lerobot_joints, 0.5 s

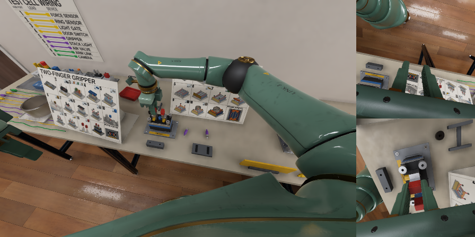R joints 88 8 -89 75 -132 107 -32, 503 -2 145, 1 -1 -100, 91 -42 1, 22. L joints 122 73 -96 137 152 -121 81, 306 285 297, -1 0 -100, 43 90 -1, 25. Torso joints 376. Base. Camera 125 -18 555, 59 -15 -80, -25 -97 0
{"right_j1.pos": 87.9, "right_j2.pos": 7.8, "right_j3.pos": -89.0, "right_j4.pos": 74.9, "right_j5.pos": -131.7, "right_j6.pos": 107.2, "right_j7.pos": -32.0, "right_grip.pos": 20, "left_j1.pos": 122.1, "left_j2.pos": 72.7, "left_j3.pos": -96.1, "left_j4.pos": 136.8, "left_j5.pos": 151.5, "left_j6.pos": -120.7, "left_j7.pos": 81.0, "left_grip.pos": 23, "t1.pos": 375.9, "forward.pos": 0.0, "left.pos": 0.0, "turn_left.pos": 0.0}

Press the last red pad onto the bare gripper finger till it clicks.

{"right_j1.pos": 87.8, "right_j2.pos": 7.8, "right_j3.pos": -89.0, "right_j4.pos": 75.0, "right_j5.pos": -131.7, "right_j6.pos": 107.1, "right_j7.pos": -32.0, "right_grip.pos": 33, "left_j1.pos": 122.1, "left_j2.pos": 72.7, "left_j3.pos": -96.1, "left_j4.pos": 136.8, "left_j5.pos": 151.5, "left_j6.pos": -120.7, "left_j7.pos": 81.0, "left_grip.pos": 23, "t1.pos": 375.9, "forward.pos": 0.0, "left.pos": -0.1, "turn_left.pos": 0.0}
